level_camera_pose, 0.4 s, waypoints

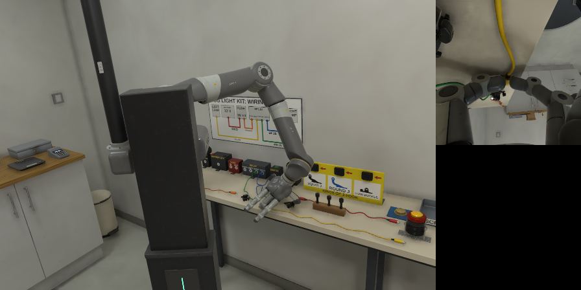R 139 723 1244, -54 79 29, -60 -11 -79, 5, tips 0 -16 158, 30 121 160, 0 12 160, -30 121 160. Base. Camera 733, -3 31 95, 99 10 0
R535681561446579529440489421005t500500500i500500500m500500500r500500500 B500500500

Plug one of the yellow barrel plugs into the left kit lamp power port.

R535674561446579528441489420000t500511493i500487509m500482488r500488509
